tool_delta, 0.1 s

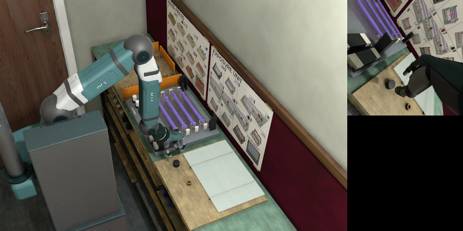R 13 1318 1181, 10 99 -13, 83 -1 56, 25, tips 15 19 124, 15 74 125, 6 44 74. Base. Camera 2225, 0 68 73, 100 0 0

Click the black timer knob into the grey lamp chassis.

R498499518501499500499t500501500i500500500m500500499 B500500500
